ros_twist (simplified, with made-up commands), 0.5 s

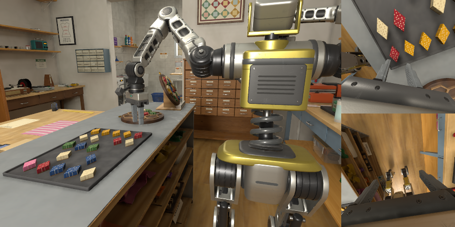R 394 -89 295, 0 0 -100, 0 -100 0, 110. L 36 488 75, 1 0 -100, 59 81 0, 41. Base. Camera -755 106 313, 93 28 -24, 29 -96 -1

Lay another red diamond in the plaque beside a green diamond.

right_twist: {linear: {x: 0.000, y: 0.000, z: 0.000}, angular: {x: 0.00, y: 0.00, z: 0.00}}
right_gripper: {position: 0.110}
left_twist: {linear: {x: -0.024, y: -0.010, z: -0.037}, angular: {x: 0.01, y: -0.01, z: -0.07}}
left_gripper: {position: 0.041}
cmd_vel: {linear: {x: 0.000, y: 0.000}, angular: {z: 0.000}}
